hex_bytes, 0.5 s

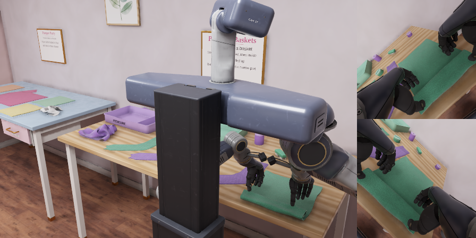R 418 685 1054, -6 100 -3, 46 6 89, 43, tips 15 18 124, 21 76 126, 4 76 126, -12 76 122, -28 78 110. L 289 683 1152, -1 100 -8, -73 -6 -68, 43, tips 15 -18 125, 21 -76 126, 4 -76 125, -12 -76 122, -28 -78 110. Base. Camera 751, -1 32 95, 100 2 0

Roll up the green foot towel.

81975388161B7AF7F2B507FF7F88028007D48018007D08018007D48017FF7BC7F78188AB8859FB7B4817C6E80F7837DF7F38437F38008247F280082C8017FF82E800800800800
